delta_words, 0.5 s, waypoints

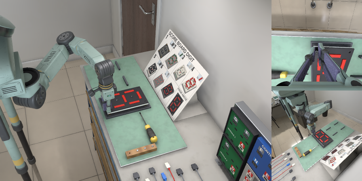R -133 1049 1027, 0 100 0, -37 0 93, 8. Base. Camera 1115, 0 67 74, 100 0 0

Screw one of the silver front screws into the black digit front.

R up 1 away 6 cw 58 open 15 B500500500
